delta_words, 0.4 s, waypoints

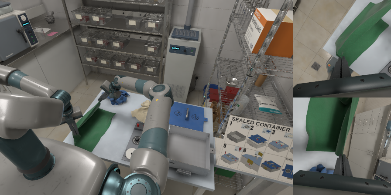R -308 792 841, -64 75 17, -72 -67 20, 2. L -392 793 566, 0 100 0, 87 0 50, 3. Base. Camera 912, 1 68 74, 100 -2 0

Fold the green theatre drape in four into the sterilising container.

R right 30 down 25 near 10 tipaway 1 tipleft 1 open 1 L right 25 down 30 near 10 tipaway 0 open 2 B500500500
